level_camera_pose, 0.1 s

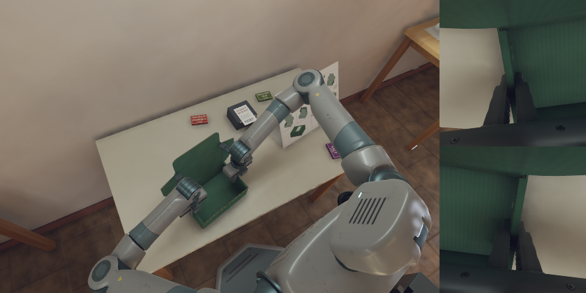R 114 1112 502, 0 100 1, 76 0 65, 9. L -73 1111 343, 0 100 1, 76 0 65, 9. Base. Camera 1149, 4 85 52, 100 -4 0
R529778376500600501576500565009 L482778336500600501576500565009 B500500500

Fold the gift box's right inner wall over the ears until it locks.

R525776378500600500576500565006 L478776338500600501577500564007
